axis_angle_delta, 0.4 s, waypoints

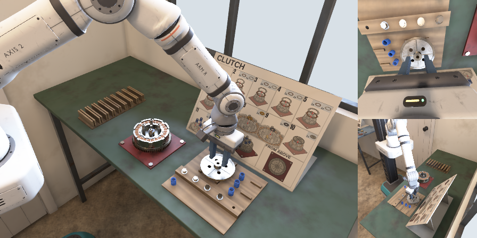R 624 -241 61, 0 1 -100, -20 98 1, 36. Camera 188 -643 672, 45 64 -62, 82 -57 1

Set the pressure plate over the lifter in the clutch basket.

position: 0.2 0.1 -2.1; rotation: -1.00 0.08 0.02 0.6
